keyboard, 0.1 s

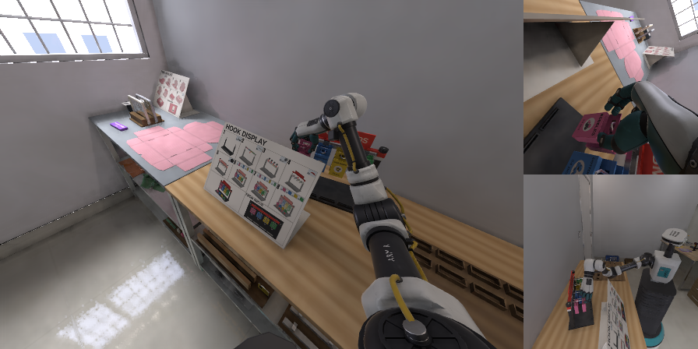R 182 336 597, 11 95 29, -92 -1 39, 38, tips 15 20 125, 23 73 126, 6 73 126, -10 40 66, -22 39 59. Base. Head -31 33. Camera 539, 4 62 78, 100 -6 0

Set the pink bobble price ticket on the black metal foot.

> q1 x6 thumb 0 1 0 middle 0 -2 0
